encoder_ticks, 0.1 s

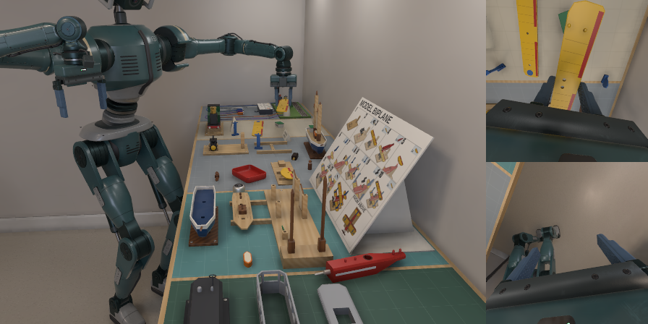R joints 23 97 -4 133 -72 100 -137, 284 -352 267, 0 0 -100, 0 -100 0, 110. L joints 75 87 -80 92 88 -85 123, 387 531 137, 0 1 -100, 89 46 1, 45. Torso joints 383. Base. Camera 1284 -959 500, -57 75 -34, 80 60 -2
2313,3149,2002,3558,1228,3184,485,110,2904,3034,1136,3097,3051,1080,3446,45,383,0,0,2048

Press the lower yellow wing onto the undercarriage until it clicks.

2313,3149,2002,3557,1228,3184,485,110,2905,3116,1152,3245,3070,1063,3425,36,383,0,0,2048
